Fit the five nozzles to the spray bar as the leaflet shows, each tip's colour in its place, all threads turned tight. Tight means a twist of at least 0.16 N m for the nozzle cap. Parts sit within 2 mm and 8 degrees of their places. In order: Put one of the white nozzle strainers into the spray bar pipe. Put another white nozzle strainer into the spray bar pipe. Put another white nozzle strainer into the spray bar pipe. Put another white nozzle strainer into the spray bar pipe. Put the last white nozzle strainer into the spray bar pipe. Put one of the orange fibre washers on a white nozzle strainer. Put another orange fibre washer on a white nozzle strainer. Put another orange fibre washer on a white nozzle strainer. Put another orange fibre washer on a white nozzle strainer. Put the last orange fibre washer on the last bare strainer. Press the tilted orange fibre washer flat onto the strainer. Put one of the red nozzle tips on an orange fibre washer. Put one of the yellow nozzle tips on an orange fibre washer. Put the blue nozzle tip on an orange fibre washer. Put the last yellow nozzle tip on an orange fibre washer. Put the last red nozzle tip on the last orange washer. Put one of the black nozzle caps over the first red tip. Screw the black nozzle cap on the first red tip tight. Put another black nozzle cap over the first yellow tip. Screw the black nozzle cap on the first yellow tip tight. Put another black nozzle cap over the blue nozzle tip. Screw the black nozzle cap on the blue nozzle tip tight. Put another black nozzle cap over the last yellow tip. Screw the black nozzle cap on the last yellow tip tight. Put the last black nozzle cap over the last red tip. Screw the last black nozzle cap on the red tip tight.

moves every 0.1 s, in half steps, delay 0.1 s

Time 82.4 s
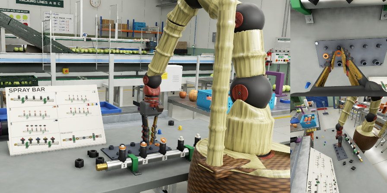C510 R511603573500600500413500451021e552447524

R567426446
R572430443
R574434441
R575438440
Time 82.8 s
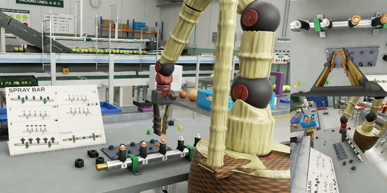C510 R525588561499600501413499451021e567436507

R571444442
R559464453
R542484467
R524504483
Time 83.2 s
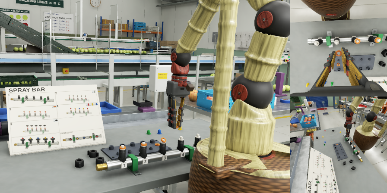C510 R538579550499600501413499451021e578431494

R509514495
R503516500
R503510500
hold
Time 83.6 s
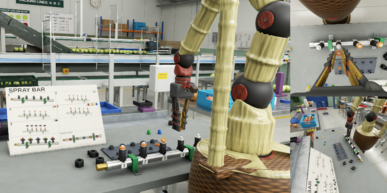C510 R540582549500600500413500451021e577432495

hold
hold
hold
hold
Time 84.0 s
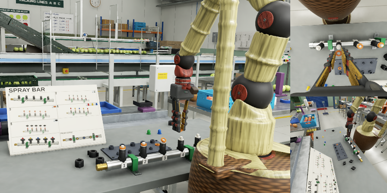C510 R540582549500600500413500451021e577432495

hold
R505502494
R509506486
R510510482
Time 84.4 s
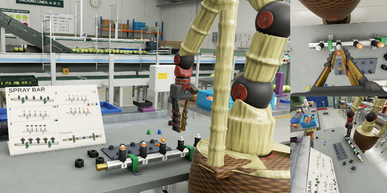C510 R540583548500600500413500451021e577432495

R511512483
R509512489
R505510494
R503510497
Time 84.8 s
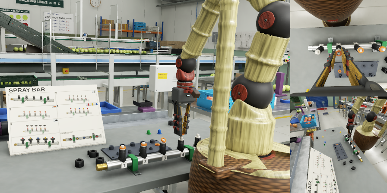C510 R542586546500600500413500451021e576433496

R503510500
R503512500
R504512498
R504510498
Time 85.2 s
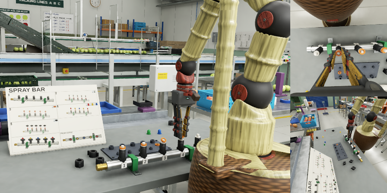C510 R542589545500600500413500451021e575434498

R503506500
hold
hold
R501498498500500500510
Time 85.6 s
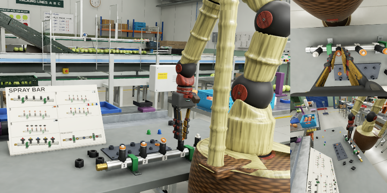C510 R542590545500600500413500451021e574434499

hold
hold
hold
hold
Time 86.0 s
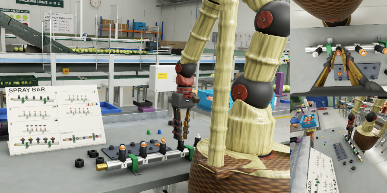C510 R542590545500600500413500451030e574434499

hold
R503498500
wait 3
R503480500
R502464501
